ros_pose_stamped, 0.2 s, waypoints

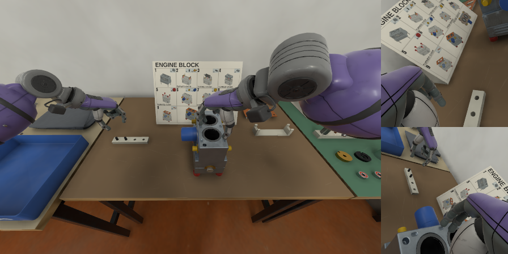R 443 -67 1003, 5 0 -100, 71 70 4, 66, tips 15 6 124, 25 88 125, 6 87 125, -10 42 59. L 547 297 919, -1 0 -100, -71 71 1, 28, tips 15 -19 125, 15 -79 126, 6 -44 74, -10 -40 66. Base. Head 0 45. Camera 182 0 1266, 71 0 -71, 0 -100 0
right_pose: {position: {x: 0.4434, y: -0.0669, z: 1.0033}, orientation: {x: 0.385, y: 0.923, z: 0.012, w: 0.023}}
right_gripper: {position: 0.0662}
right_thumb: {thumb_x: 0.0153, thumb_y: 0.0062, thumb_z: 0.1242}
right_index: {index_x: 0.0247, index_y: 0.0877, index_z: 0.1254}
right_middle: {middle_x: 0.0062, middle_y: 0.0871, middle_z: 0.1255}
right_ring: {ring_x: -0.0098, ring_y: 0.0421, ring_z: 0.0586}
left_pose: {position: {x: 0.5468, y: 0.2974, z: 0.9187}, orientation: {x: 0.384, y: -0.923, z: -0.002, w: 0.004}}
left_gripper: {position: 0.0275}
left_thumb: {thumb_x: 0.0149, thumb_y: -0.0188, thumb_z: 0.1245}
left_index: {index_x: 0.0150, index_y: -0.0791, index_z: 0.1255}
left_middle: {middle_x: 0.0063, middle_y: -0.0436, middle_z: 0.0744}
left_ring: {ring_x: -0.0099, ring_y: -0.0402, ring_z: 0.0664}
base: {forward: 0.0000, left: 0.0000, turn_left: 0.000}
head: {pan: 0.000, tilt: 0.785}

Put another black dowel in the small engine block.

right_pose: {position: {x: 0.4463, y: -0.0758, z: 1.0266}, orientation: {x: 0.385, y: 0.923, z: 0.012, w: 0.022}}
right_gripper: {position: 0.0720}
right_thumb: {thumb_x: 0.0153, thumb_y: 0.0035, thumb_z: 0.1244}
right_index: {index_x: 0.0236, index_y: 0.0899, index_z: 0.1254}
right_middle: {middle_x: 0.0062, middle_y: 0.0903, middle_z: 0.1255}
right_ring: {ring_x: -0.0098, ring_y: 0.0412, ring_z: 0.0635}
left_pose: {position: {x: 0.5524, y: 0.2901, z: 0.8861}, orientation: {x: 0.384, y: -0.923, z: -0.001, w: 0.003}}
left_gripper: {position: 0.0169}
left_thumb: {thumb_x: 0.0149, thumb_y: -0.0233, thumb_z: 0.1245}
left_index: {index_x: 0.0150, index_y: -0.0708, index_z: 0.1255}
left_middle: {middle_x: 0.0064, middle_y: -0.0436, middle_z: 0.0743}
left_ring: {ring_x: -0.0099, ring_y: -0.0402, ring_z: 0.0665}
head: {pan: 0.000, tilt: 0.783}
